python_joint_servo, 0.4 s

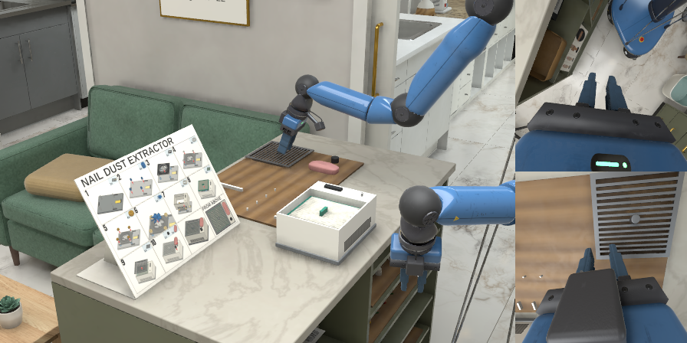R joints 59 25 76 2 -81 -5, 385 -709 75, 20 -27 -94, -80 -59 0, 31. L joints -3 31 71 15 -113 58, 570 136 104, -21 -23 -95, -76 65 1, 22. Torso joints 792. Base. Camera 1371 1003 864, -42 -81 -40, -89 47 -2
right.servo_j([1.028, 0.435, 1.324, 0.030, -1.418, -0.092])
right.gripper.move(0.031)
left.servo_j([-0.052, 0.544, 1.241, 0.269, -1.978, 1.006])
left.gripper.move(0.022)
torso.move(0.792)
base.move(0.000, 0.000, 0.000)

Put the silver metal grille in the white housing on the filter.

right.servo_j([1.135, 0.619, 0.980, 0.074, -1.265, -0.227])
left.servo_j([-0.051, 0.544, 1.240, 0.268, -1.978, 1.005])
